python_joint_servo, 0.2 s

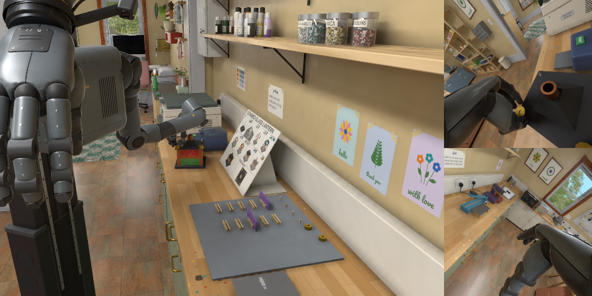R joints 61 114 -43 97 -100 91 -117, 480 -499 530, -1 0 -100, 50 -87 -1, 96, tips 17 -13 122, 29 106 123, 6 107 125, -18 107 121. L joints -16 18 61 87 -14 -103 98, 5 705 124, 0 1 -100, 97 -23 0, 26, tips 16 -25 124, 25 -68 124, 6 -68 125, -13 -40 66. Torso joints 848. Base. Camera 740 -762 660, -31 89 -32, 94 33 0
right.servo_j([1.071, 1.987, -0.753, 1.699, -1.749, 1.584, -2.046])
right.gripper.move(0.096)
right.move_thumb(0.017, -0.013, 0.122)
right.move_index(0.029, 0.106, 0.123)
right.move_middle(0.006, 0.107, 0.125)
right.move_ring(-0.018, 0.107, 0.121)
left.servo_j([-0.280, 0.320, 1.060, 1.527, -0.247, -1.803, 1.715])
left.gripper.move(0.026)
left.move_thumb(0.016, -0.025, 0.124)
left.move_index(0.025, -0.068, 0.124)
left.move_middle(0.006, -0.068, 0.125)
left.move_ring(-0.013, -0.040, 0.066)
torso.move(0.848)
base.move(0.000, 0.000, 0.000)

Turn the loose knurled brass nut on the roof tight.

right.servo_j([1.071, 1.984, -0.752, 1.698, -1.751, 1.587, -2.045])
left.servo_j([-0.279, 0.323, 1.056, 1.521, -0.248, -1.804, 1.715])
left.move_thumb(0.016, -0.026, 0.124)
